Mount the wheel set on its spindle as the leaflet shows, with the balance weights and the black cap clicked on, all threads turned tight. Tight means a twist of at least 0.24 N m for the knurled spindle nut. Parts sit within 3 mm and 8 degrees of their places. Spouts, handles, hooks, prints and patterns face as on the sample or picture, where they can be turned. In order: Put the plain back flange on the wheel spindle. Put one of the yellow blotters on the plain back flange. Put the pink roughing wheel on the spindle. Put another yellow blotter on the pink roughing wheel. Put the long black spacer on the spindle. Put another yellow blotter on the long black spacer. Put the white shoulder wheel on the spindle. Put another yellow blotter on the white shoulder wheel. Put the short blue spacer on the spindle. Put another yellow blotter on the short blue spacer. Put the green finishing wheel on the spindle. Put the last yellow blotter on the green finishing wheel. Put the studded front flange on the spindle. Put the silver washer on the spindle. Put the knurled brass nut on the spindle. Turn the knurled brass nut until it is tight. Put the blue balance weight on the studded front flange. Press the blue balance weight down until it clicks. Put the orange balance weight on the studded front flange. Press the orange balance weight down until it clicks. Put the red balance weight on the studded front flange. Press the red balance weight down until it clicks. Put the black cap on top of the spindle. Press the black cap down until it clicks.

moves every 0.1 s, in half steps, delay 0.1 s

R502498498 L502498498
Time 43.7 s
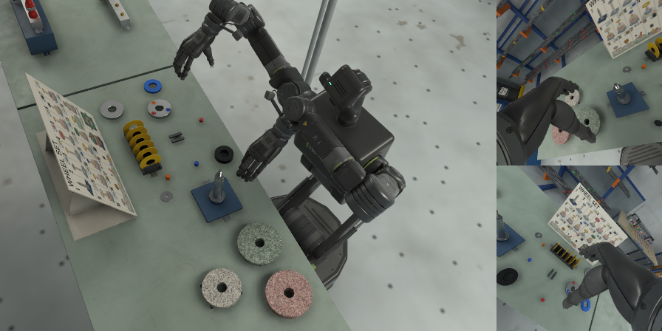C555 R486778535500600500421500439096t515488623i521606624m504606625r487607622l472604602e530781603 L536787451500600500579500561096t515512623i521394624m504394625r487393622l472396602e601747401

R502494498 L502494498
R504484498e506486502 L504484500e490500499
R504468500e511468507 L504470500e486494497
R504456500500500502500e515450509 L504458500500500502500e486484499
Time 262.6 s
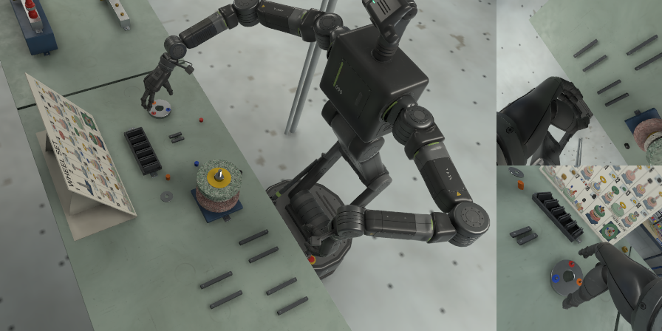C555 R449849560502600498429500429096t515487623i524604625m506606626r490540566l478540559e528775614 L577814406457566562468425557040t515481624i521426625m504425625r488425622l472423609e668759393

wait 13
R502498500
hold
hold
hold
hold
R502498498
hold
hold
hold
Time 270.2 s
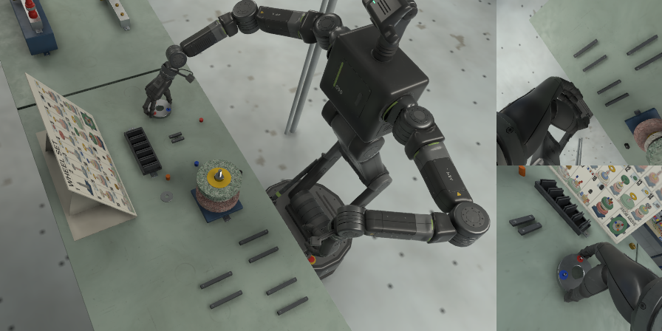C555 R449860560502600497429500429086t515498626i524599626m506598625r490541557l478541552e528781610 L577814406457566562468425557040t515481624i521426625m504425625r488425622l472423609e668759393

Rt500527501l500501499
hold
R502492500r500501499
R502470500
R500446498e501466516
R500420494500502502500
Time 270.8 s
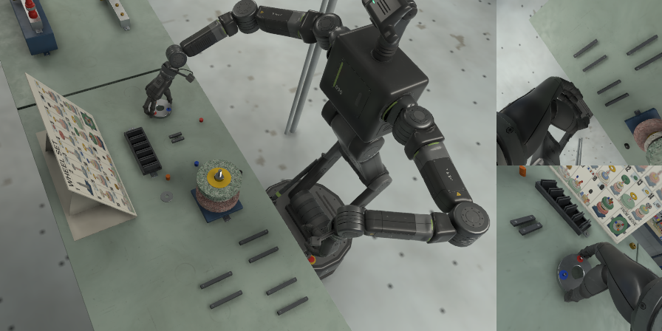C555 R450858560503600498430501429085t515498626i524599626m506598625r490542556l478542551e528779612 L576814406457566562468425557040t515481624i521426625m504425625r488425622l472423609e668759393

R512412481500508500500
R530418454500516500500
R544430425500524500500
R556444408500530500500
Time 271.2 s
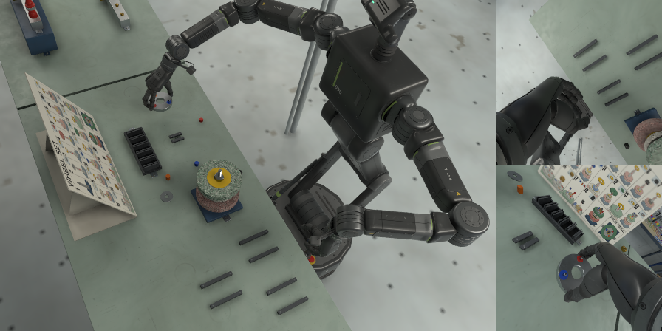C555 R453843555502600498425500434085t515498626i524599626m506598625r490542556l478542551e529770616 L577814406457566562468425557040t515481624i521426625m504425625r488425622l472423609e669759393

R558446402498534500500
R558448404498534500500
R558446404500534502500
R558448404500534500500e472496454
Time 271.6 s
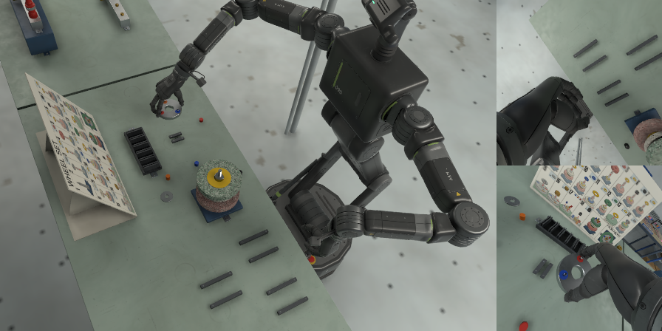C555 R464834536502600497412500452085t515498626i524599626m506598625r490542556l478542551e526768613 L577814406457566562468425557040t515481624i521426625m504425625r488425622l472423609e668759393

R558448404500534500500e467494441
R558448406500534500500e464492429
R560448405500534500500e463494415
R560450405500534500500e466496407
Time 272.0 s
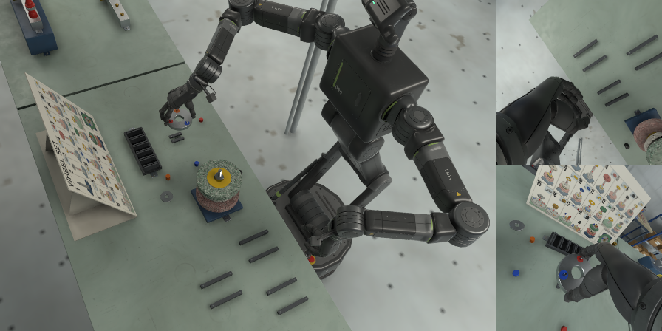C555 R475825517501600497404500473085t515498626i524599626m506598625r490542556l478542551e520767600 L577814406457566562468425557040t515481624i521426625m504425625r488425622l472423609e669759393

R560450405498532500500e469494393
R560450407500532500500e473490385
R558448406500534500500e480486376
R558448406500534500500e490490375
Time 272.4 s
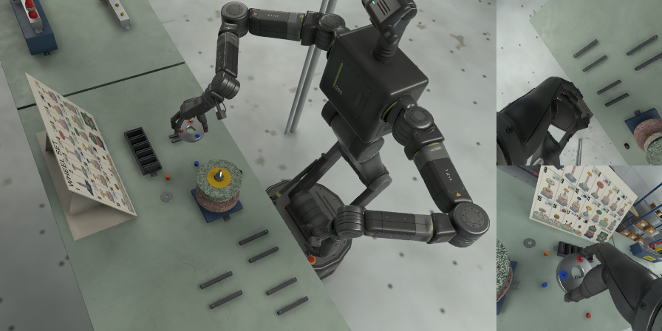C555 R487816498500600497400500495085t515498626i524599626m506598625r490542556l478542551e514766578 L577814406457566562468425557040t515481624i521426625m504425625r488425622l472423609e669759393

R560450407500532500500t499526501i499487502r500501500e501488370
R558458408500528500500e508484376
R555470416500522500500e516482383
R548480426500516500500e518470405
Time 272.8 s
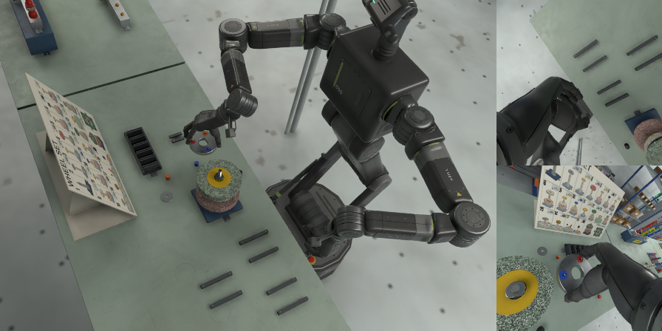C555 R498808479499600497401500517085t514497625i524598626m506597625r490543556l478542551e516764554 L577814405457566562468425557040t515481624i521426625m504425625r488425622l472423609e669759393

R544490433e521468417 Le500498500
R539500441e522470432
R534500447e523480438
R528504458e520490449
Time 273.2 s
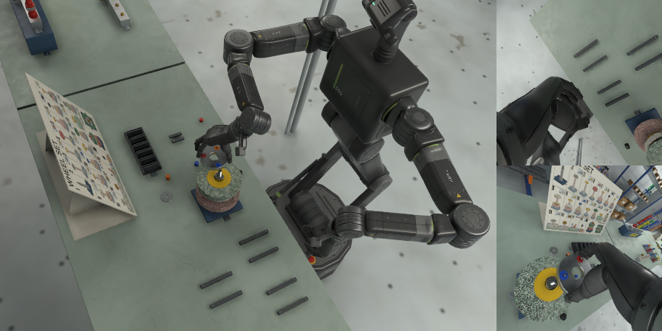C555 R506808466499600497402500522085t514497625i524598626m506597625r490543556l478542551e520758539 L577814405457565562468425557040t515481624i521426625m504425625r488425622l472423609e669758393

R521500470
R513498487
hold
R502494504
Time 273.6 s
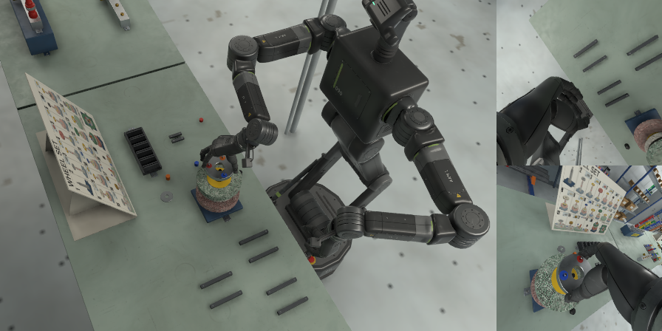C555 R510809460499600497402500521085t514497625i524598626m506597625r490543556l478542551e522758535 L577814405457565562468425557040t515481624i521426625m504425625r488425622l472423609e669759393

R500494504t501526501i499488502
hold
R500500502502502502500
R500510502504504502500
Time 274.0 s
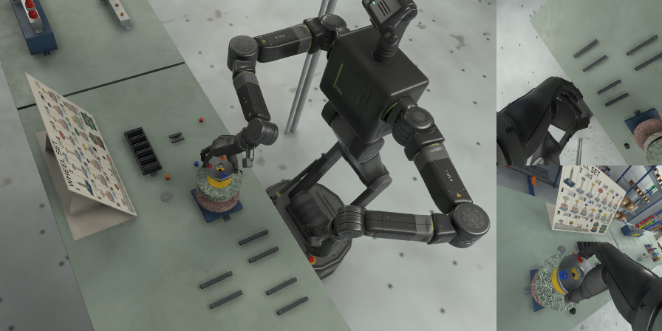C555 R510809460499600497402500521085t514497625i524598626m506597625r490543556l478542551e522758534 L577814405457566562468425557040t515481624i521426625m504425625r488425622l472423609e669759393

R502526504
R502538504502502502500
R502540504
R502532504
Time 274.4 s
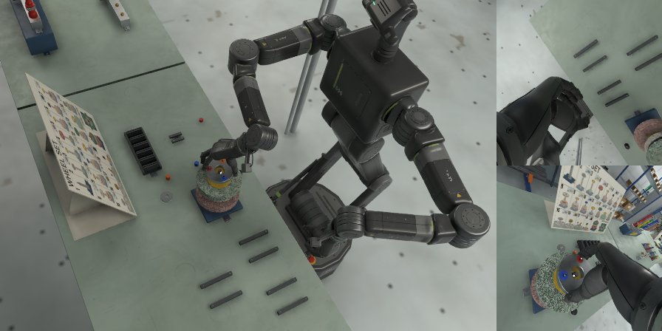C555 R510816460498600499403498523085t514497625i524598627m506597625r490543556l478542551e523763533 L577814405457565562468425557040t515481624i521426625m504425625r488425622l472423609e669759393

R500518504500498500500
R502510504
R502504502500496500500
R502502504500494500500
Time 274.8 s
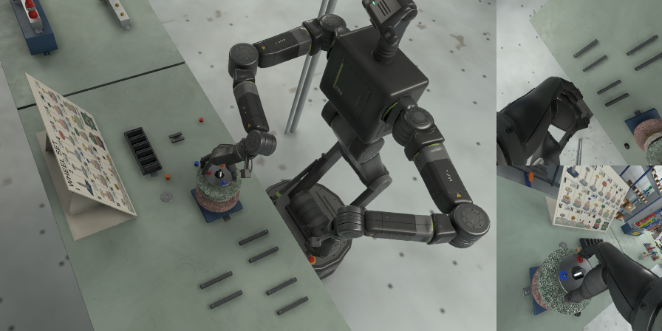C555 R510821460498600500403498522085t514497625i524597627m506597625r490543556l478542551e523765533 L577814405457565562468425557040t515481624i521426625m504425625r488425622l472423609e669759393

R500498504500494500500
R500496504500494500500
R500498502500494500500
R502498502500494500500
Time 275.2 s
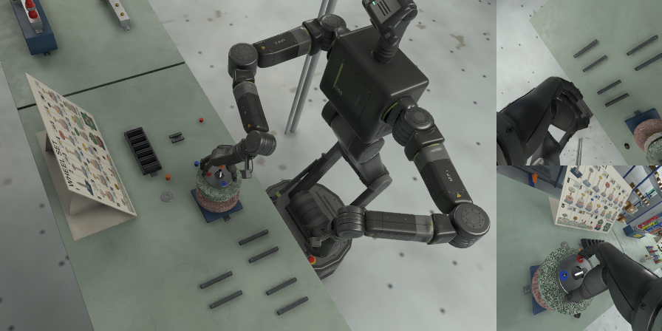C555 R510822460498600500402498518085t515497625i524597627m506596625r490543556l478542551e522765534 L577814405457565562468425557040t515481624i521426625m504425625r488425622l472423609e669759393

R502498502498494500500t502528502i499489502e498492504
R500496504498494500500
R500496504500492500500
R500498504500492500500
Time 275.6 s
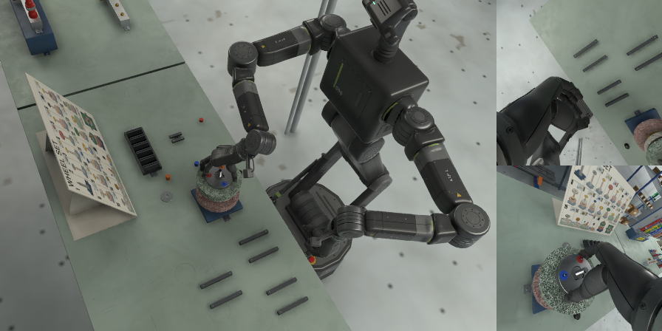C555 R510822460498600499401498514086t516496625i523597627m506596625r490543556l478542551e522764535 L577814406457565562468425557040t515481624i521426625m504425625r488425622l472423609e668759393

R500498502500494500500
Rt499528501m500485499
hold
hold
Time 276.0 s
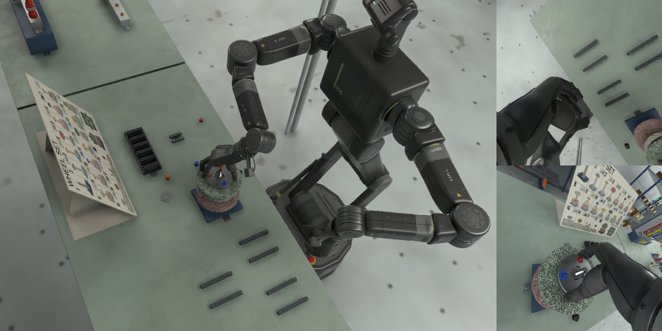C555 R510822460498600499401498511086t515496625i523597627m506596625r490543556l478542551e522764536 L577814405457565562468425557040t515481624i521426625m504425625r488425622l472423609e668759393

R500500502t500517502i500493501m501491500
Rt500503500i500499500m500498500
Rt500499500i500501500m500501500
Rt501499500i500502500m500502500
Rt501499500i500502499m500502500
Rt501499500m500503500
Rt500497499i500503499m500508500r500499502l500499502
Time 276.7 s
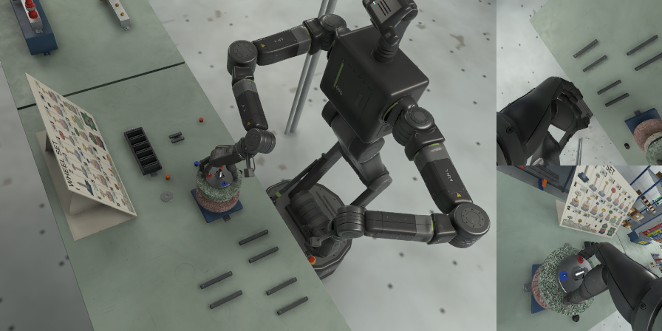C555 R509822460498600499401498511092t515492624i523599626m505598625r490543556l478542551e522764536 L577814405457565562468425557040t515481624i521426625m504425625r488425622l472423609e668759393

Rt500496499i501506498r500498504l500499503
Rt500496499i501508498m501505500r500498507l501498505
Rt500498500i501507498l500499503
Ri500504499
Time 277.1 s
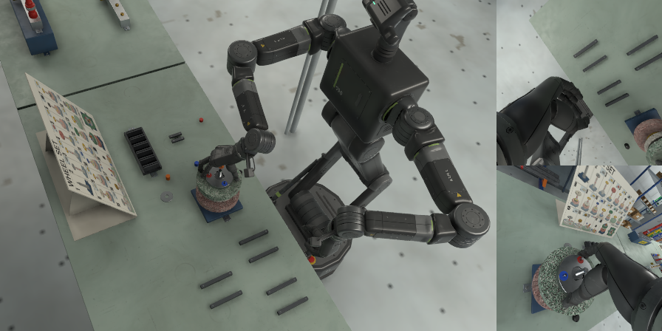C555 R509822460498600499401498511096t515488623i524604625m506606626r490541562l478540555e522764536 L577814405457565562468425557040t515481624i521426625m504425625r488425622l472423609e668759393

Rr500500502l500500502
R502496504r500500502
R502490506
R501482510r500500501l501500501
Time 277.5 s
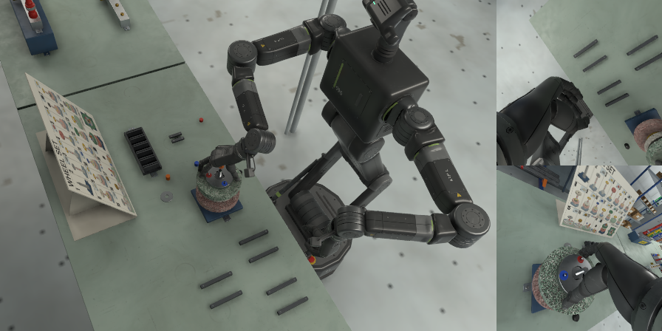C555 R510822460498600499401498511096t516488623i524606624m506606626r490541565l478540558e521764536 L577814405457565562468425557040t515481624i521426625m504425625r488425622l472423609e668759393

R501470518
R504462530l500500501
R504456547l500499501
R508452555
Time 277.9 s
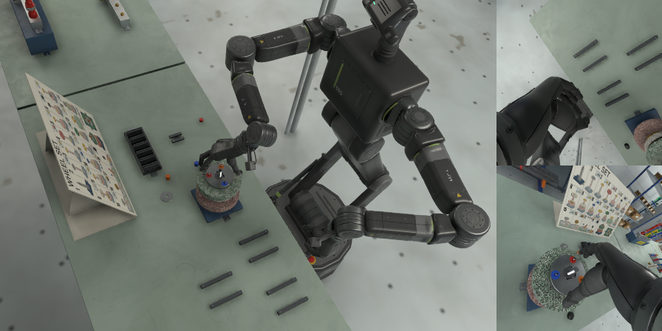C555 R510816465498600499401498511096t516488623i524606624m506606626r490541565l478540559e519761541 L577814405457565562468425557040t515481624i521426625m504425625r488425622l472423609e668759393

R506446555
R507446543e491464535
R504452526e497450516
R501464512e499454508
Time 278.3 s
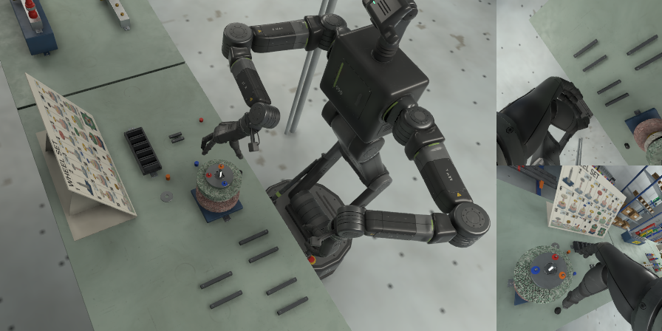C555 R511805474498600499401498511096t516488623i524606624m506606626r490541566l478539559e517754548 L577814406457566562468425557040t515481624i521426625m504425625r488425622l472423609e668758393

Re502476498
R500492502
hold
hold
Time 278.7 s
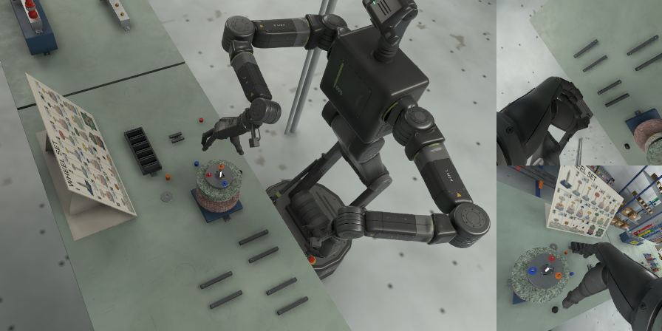C555 R511804474498600499401498511096t516488623i524606624m506606626r490541566l478539559e517751548 L577814405457565562468425557040t515481624i521426625m504425625r488425622l472423609e668759393

hold
R502498504
B500498501
B501492507
B504481517
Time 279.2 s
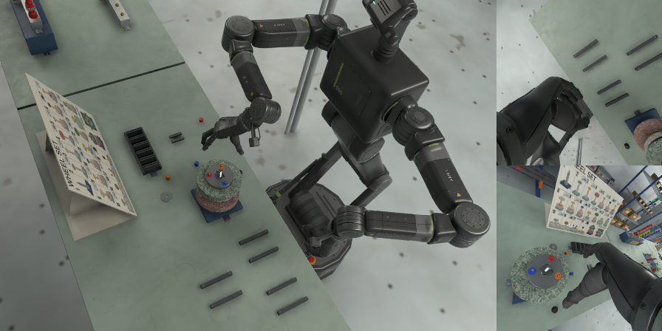C555 R511804474498600499401498511096t516488623i524606624m506606626r490541566l478539559e516751549 L577814406457565562468425557040t515481624i521426625m504425625r488425622l472423609e669758394

B506469528
B509458538
B510450546
R498498506 B513443552
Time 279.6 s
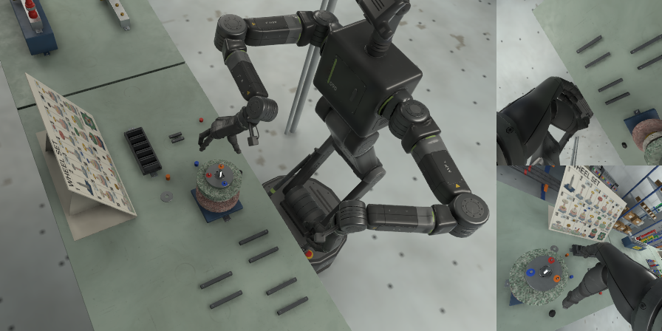C555 R507804475498600499400498502096t516488623i524606624m506606626r490541566l478539559e503751551 L578814412451565558463425554040t515481624i521426625m504425625r488425622l472423609e670758411

B514437558
B515433562
B516431563
B516431562
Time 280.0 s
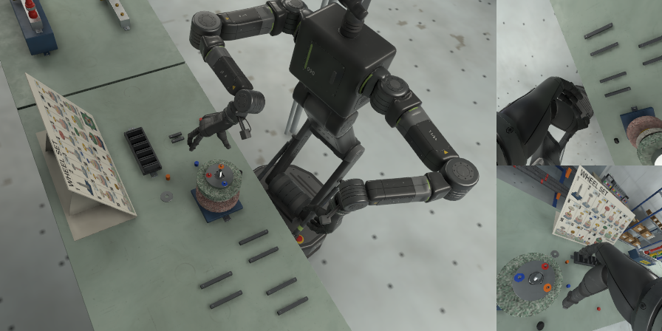C555 R498803475499600499401498485096t516488623i524606624m506606626r490541566l478539559e482751549 L579814426442565549455425547040t515481624i521426625m504425625r488425622l472423609e670758440

B515434560
B513440556
B512446550
B510453543
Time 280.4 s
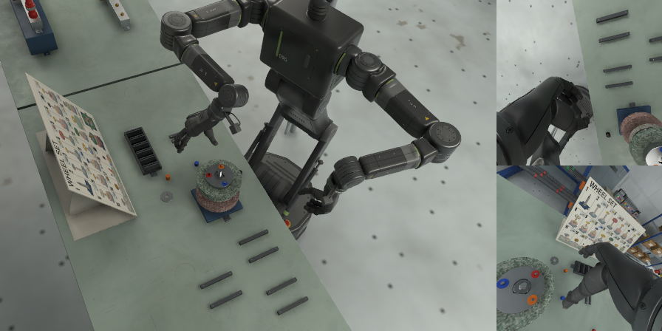C555 R488804475499600498405499469096t516488623i524606624m506606626r490541566l478539559e462751544 L577814440435566539447425539040t515481624i521426625m504425625r488425622l472423609e665759468

B508463534
B505473525
B503485514
hold
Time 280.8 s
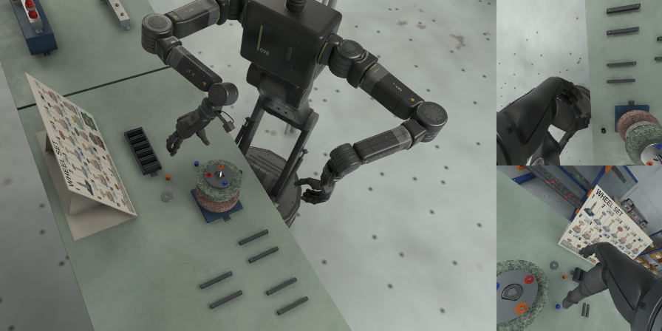C555 R483804474499600498408499461096t516488623i524606624m506606626r490541566l478539559e453751541 L575814447432566533444425534040t515481624i521426625m504425625r488425622l472423609e661759481

hold
hold
hold
hold
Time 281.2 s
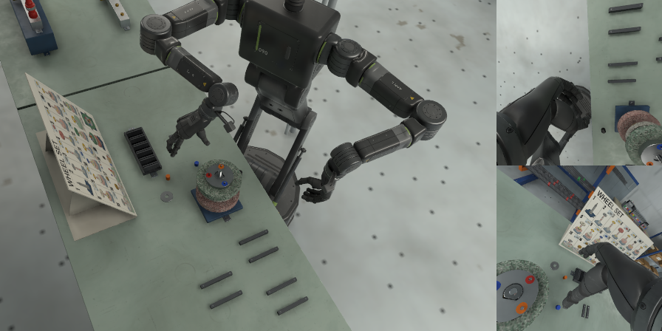C555 R485803473499600499408498460096t516488623i524606624m506606626r490541566l478539559e453751541 L576814446432565532444424534040t515481624i521426625m504425625r488425622l472423609e662758481

hold
R498498504m500499500 L498496504
Ri498500500m499486500 L502498502
Ri495500500m498459489
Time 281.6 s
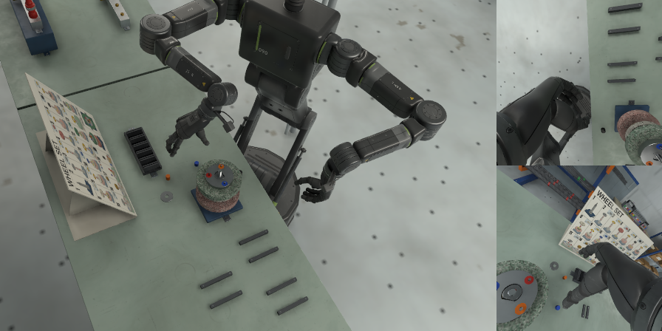C555 R484804473499600498408499460096t516488623i524606624m506605626r490541566l478539559e453751541 L575814446432566532444425534040t515481624i521426625m504425625r488425622l472423609e661758481

Ri493499500m499445466
Ri494499500m501457453
Rm502480463
Rm501495483
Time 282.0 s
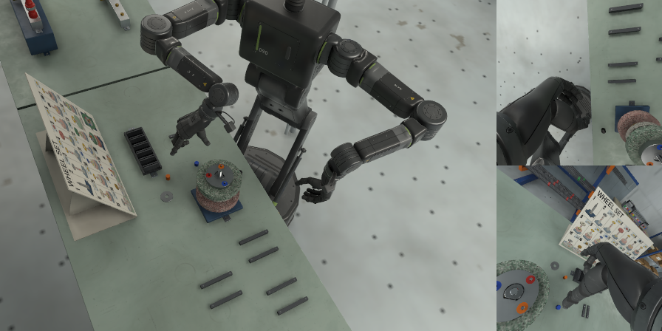C555 R485803473499600499408498460072t516488623i516606624m506546585r490541566l478539559e453751541 L576814446432565532444425534040t515481624i521426625m504425625r488425622l472423609e661759481

Rm500499494
hold
R498504502500496500500t500509501i500496501
R492514499500488500500t500515501i500490501
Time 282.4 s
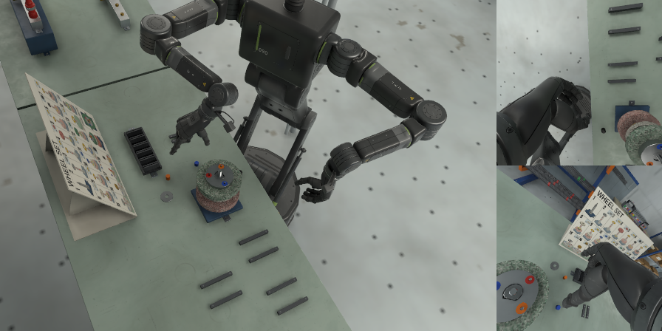C555 R484803473499600498408498460071t516489623i515605624m506544574r490541566l478539559e453751541 L575814446432565532444425534040t515481624i521426625m504425625r488425622l472423609e661758481

R486528497500480500500t500515498i500488501
R481538492500472500500t499512492i499487495
R477548490500466500500t500512484i500487488
R475554490500460500500t500509490i500489490
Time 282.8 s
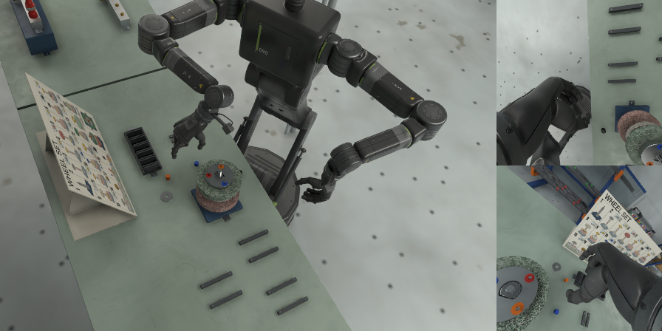C555 R482810471499600499415498447043t515508619i515588622m506544574r490541566l478539559e449755545 L576814446432565532444425534040t515481624i521426625m504425625r488425622l472423609e661758481

R475554488500460498500t499503500i500495497m500500499r500500499
R475556488500460498500t500501497i500499496m501500500r500500501e478524528
R473556488500460500500t500501497i500501499m501500500e482520525
R475556490498458500500t500504496i500498499m500500499r500500499l501500499
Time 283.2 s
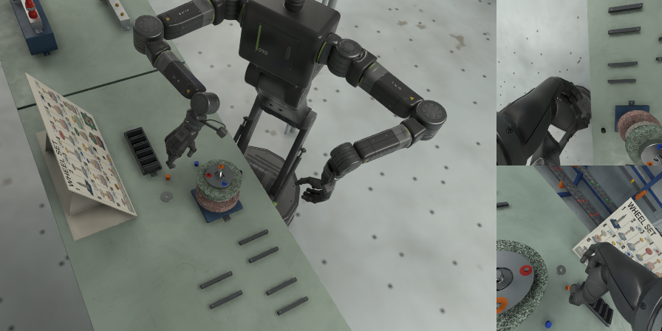C555 R477821469500600500433500426032t516515611i515580613m507544574r490541566l478539559e445760550 L575814446432566532444425534040t515481624i521426625m504425625r488425622l472423609e661758481

R473554488498460500500t500499499i500500498m499500500r500499500l501500500
R473558490500460500500t500500501i500498499
R473556488500460500500t500502501i500496499m500500497r500500497l500501498
R475556488500460498500t500498501i500501500m500500501r500501500l500500501
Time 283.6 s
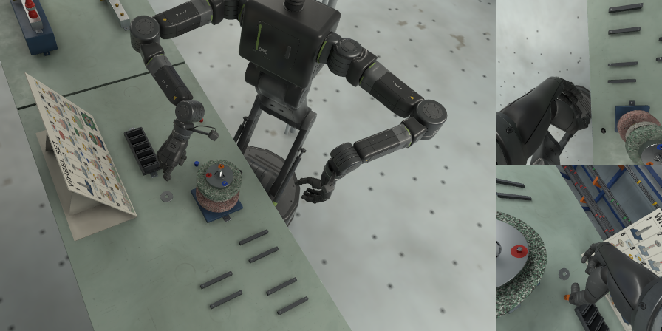C555 R472833466500600500456500410031t515515610i515579612m506544574r490540566l479539559e442765554 L576814446432566532444425534040t515481624i521426625m504425625r488425622l472423609e661758481

R475556488500458498500t500501500i500499499m501500500r500501500l500500501
R475554488500458500500t500503500i501497499m500500498r500501498l500500498e500516502
R475558490498462500500t500505499r500500497l501500497e504518494
R479562490498468500500i500497499m500500497r500500497l501500497
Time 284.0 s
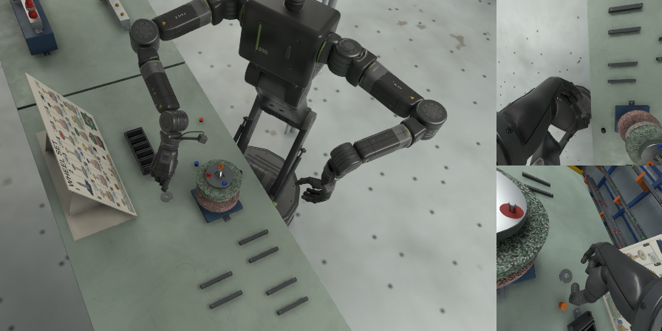C555 R467844463500600501483501401027t515518610i516576611m506544572r490541563l479539557e442769555 L575814446432566532444425534040t515481624i521426625m504425625r488425622l472423609e662759481

R485562493498476500500i500499499m500500497r500500497l501501498
R492554497500486500500t500495499i499505498m500500504r500500504l500500503
R498538502t500496500i500504500
R500516502t500499500i500500499m500500502r500500502l500500501
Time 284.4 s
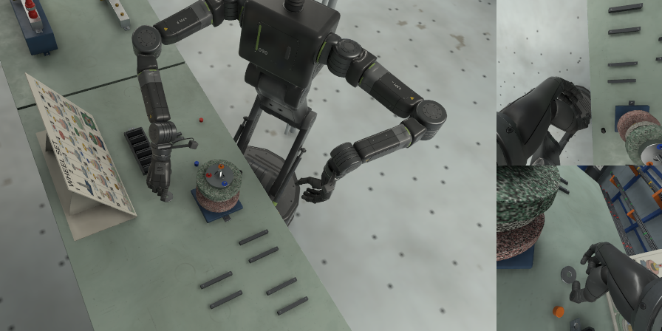C555 R464856461500600501497501400028t515518609i516577610m506543572r490541564l479539557e444774554 L575814446432566532444425534040t515481624i521426625m504425625r488425622l472423609e662759481

Rt500498499i500501499m500500501r500500501l500500501
Ri500502499m500500501
R500498504
R500500504
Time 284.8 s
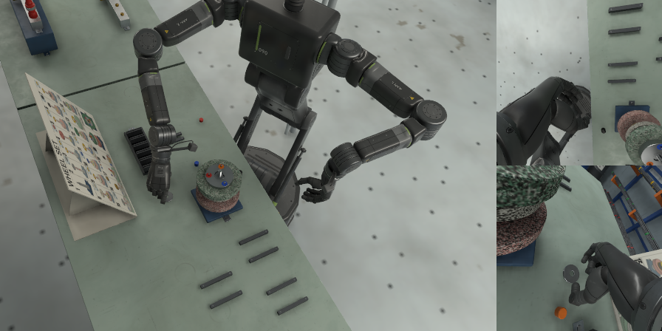C555 R464857461500600500497500400031t516515608i516579609m506543574r490540566l479539559e444775554 L576814446432565532444425534040t515481624i521426625m504425625r488425622l472423609e662758481

R504512502
R506526500498500500500
R506532500
R502528502
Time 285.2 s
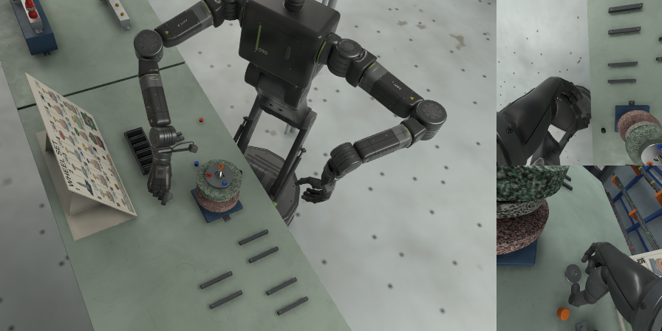C555 R465861461500600500497500400032t516515608i516579609m506544574r490541566l479539559e445778553 L576814446432565532444425534040t515481624i521426625m504425625r488425622l472423609e662759481

R502516502
hold
R500500502
hold
hold
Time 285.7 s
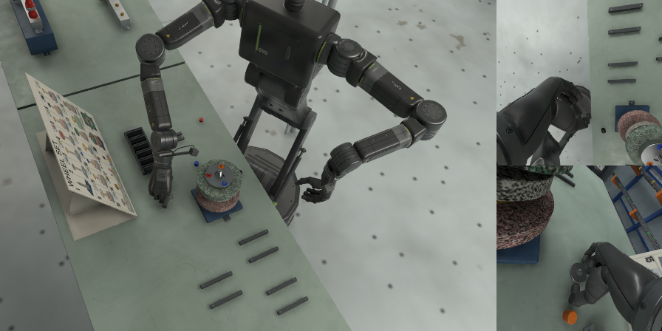C555 R465864461500600500497500400032t515515608i516579609m506544574r490541566l479539559e446779553 L576814446432565532444425534040t515481624i521426625m504425625r488425622l472423609e662758481

Rt501504499i501495499
R498498502
Rt501504499
Rt500503499i500495500
R500496504t500504499i500495500
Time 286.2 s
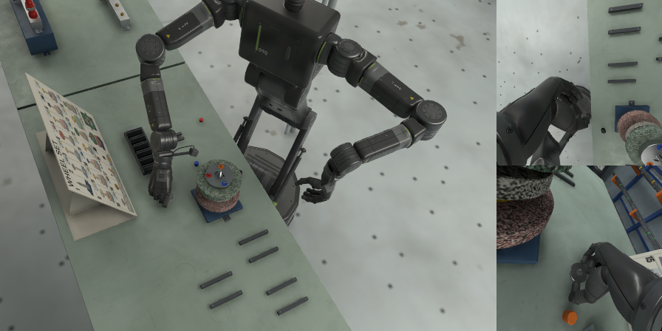C555 R465864461500600500497500400024t516519607i517574608m506544574r490541566l479539559e446779553 L575814446432565532444425534040t515481624i521426625m504425625r488425622l472423609e661759481

Rt500502500i500495500
Rt500501500i500498499
Rt500503499i500496498m500500497r500500498l500500498
Rt500505498i501496498r500500497
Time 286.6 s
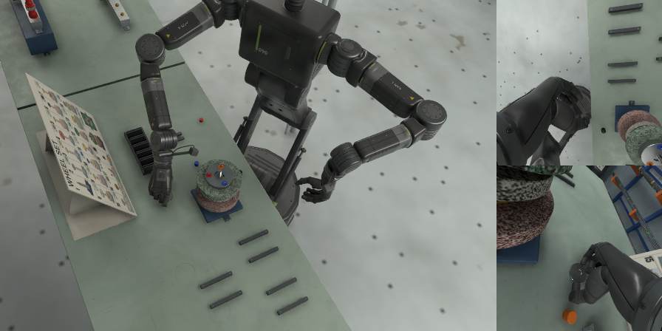C555 R465864461500600500497500400024t516519607i517572608m506544574r490541565l479539559e446779553 L576814446432565532444425534040t515481624i521426625m504425625r488425622l472423609e662759481

Rm500500497l501500497
Rt500507498i501493498m500500497r500500497
Rm500500497r500500497l501501498
Rm500500497l500500498
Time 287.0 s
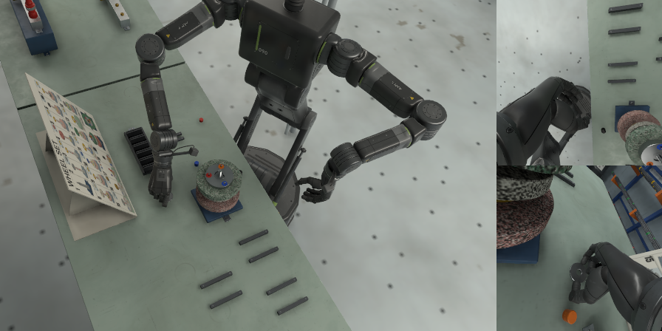C555 R465864461500600500497500400023t516520607i517572608m506544569r491540561l479540556e446779553 L576814446432565532444425534040t515481624i521426625m504425625r488425622l472423609e662759481

Rm500500497r500500497l500500498
R500496502
R500490502m500500497r499501497l500501498
R500480502
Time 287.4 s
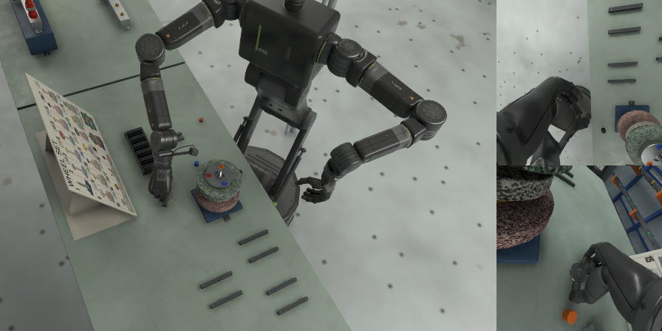C555 R465863461500600500497500400023t516520607i517572608m506544566r490541559l479540553e446779553 L576814446432565532444425534040t515481624i521426625m504425625r488425622l472423609e662759481

R500462502e492476499
R502446502500502500500m500501498r500501498l500501499e488464503
R514424503500510500500e485458507
R528406502500520500500e488456505
